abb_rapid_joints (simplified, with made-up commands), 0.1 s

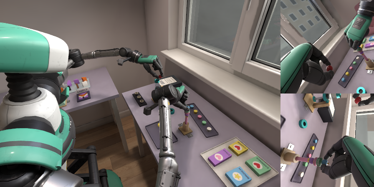R joints 79 35 -62 107 45 -64 -18, 617 -38 154, 61 -21 -76, 33 94 0, 4, tips 15 32 124, 16 59 124, 7 44 68, -10 40 61, -21 40 55. L joints 97 72 -80 110 111 -26 -23, 587 153 232, 37 -42 -83, -55 62 -56, 5, tips 15 -32 124, 16 -59 126, 7 -45 63, -10 -43 56, -22 -42 51. Torso joints 166. Base. Camera 289 -452 603, 24 78 -57, 93 -36 -11
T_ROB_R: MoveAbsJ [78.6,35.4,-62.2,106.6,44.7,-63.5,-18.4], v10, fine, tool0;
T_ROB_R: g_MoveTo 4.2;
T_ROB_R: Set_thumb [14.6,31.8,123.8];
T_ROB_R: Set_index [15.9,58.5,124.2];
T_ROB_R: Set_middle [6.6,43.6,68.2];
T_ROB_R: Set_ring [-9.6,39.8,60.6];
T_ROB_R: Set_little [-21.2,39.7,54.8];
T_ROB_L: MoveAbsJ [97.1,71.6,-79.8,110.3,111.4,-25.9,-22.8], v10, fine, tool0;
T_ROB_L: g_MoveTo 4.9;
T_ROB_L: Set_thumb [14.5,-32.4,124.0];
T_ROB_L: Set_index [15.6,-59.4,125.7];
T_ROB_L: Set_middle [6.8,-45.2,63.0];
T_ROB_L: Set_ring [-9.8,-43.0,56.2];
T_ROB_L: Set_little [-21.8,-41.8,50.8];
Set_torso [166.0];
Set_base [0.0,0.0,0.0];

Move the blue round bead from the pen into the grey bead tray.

T_ROB_R: MoveAbsJ [78.9,35.3,-62.0,106.5,45.1,-63.8,-18.6], v20, fine, tool0;
T_ROB_R: g_MoveTo 0.0;
T_ROB_R: Set_thumb [15.7,41.6,121.1];
T_ROB_R: Set_index [16.7,52.3,122.1];
T_ROB_R: Set_middle [6.6,43.6,65.2];
T_ROB_R: Set_ring [-9.6,39.9,58.5];
T_ROB_R: Set_little [-20.2,40.7,53.6];
T_ROB_L: MoveAbsJ [97.0,71.6,-79.8,110.3,111.5,-25.9,-22.9], v10, fine, tool0;
T_ROB_L: g_MoveTo 0.0;
T_ROB_L: Set_thumb [16.3,-46.5,119.9];
T_ROB_L: Set_index [17.7,-45.2,120.9];
T_ROB_L: Set_middle [6.7,-45.3,63.1];
T_ROB_L: Set_ring [-9.9,-42.8,56.0];
T_ROB_L: Set_little [-21.4,-41.8,50.7];
Set_base [-0.1,-0.1,0.0];
